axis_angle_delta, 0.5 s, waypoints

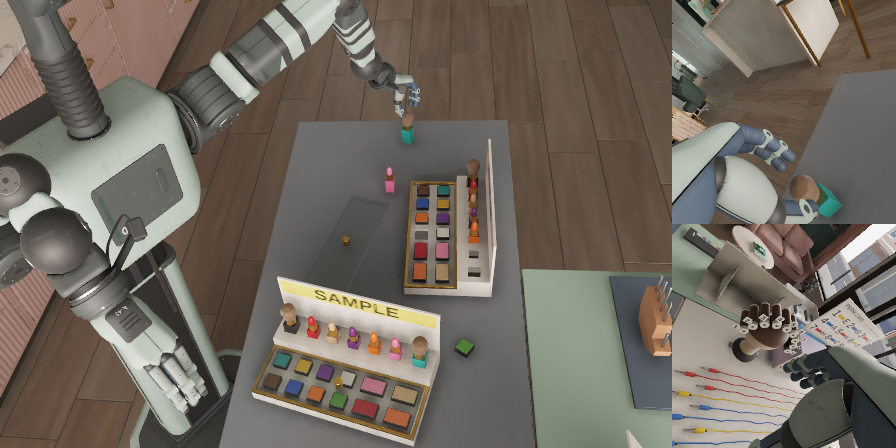R 462 -187 449, 0 0 -100, 100 0 0, 81, tips 13 -10 103, 18 89 104, 3 90 105, -11 90 102. L 123 715 114, 16 2 -99, 11 -99 -1, 39, tips 12 -14 105, 20 -65 105, 6 -65 105, -8 -34 55. Base. Camera 938 -328 1120, -51 47 -72, 75 65 -10

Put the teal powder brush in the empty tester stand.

right position: 0.0 -0.1 0.0; rotation: 0.99 0.15 -0.03 0.1
left position: -1.2 1.1 -0.4; rotation: -0.08 -0.12 0.99 4.6; thumb: 0.0 0.0 0.0; index: 0.0 0.0 0.0; middle: 0.0 0.0 0.0; ring: 0.0 0.0 0.0
base: 0.0 0.0 0.0
